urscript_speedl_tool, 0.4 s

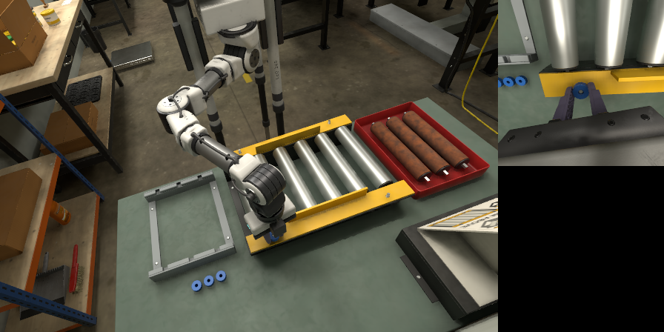R -32 655 314, 0 100 0, 89 0 46, 26. Base. Camera 768, -11 76 64, 99 15 0

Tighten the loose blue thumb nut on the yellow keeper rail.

speedl(in_tool([0.000, 0.002, 0.000, 0.00, 0.00, 2.25]), a=5)
rq_move(221)
set_base([0.000, 0.000, 0.000])
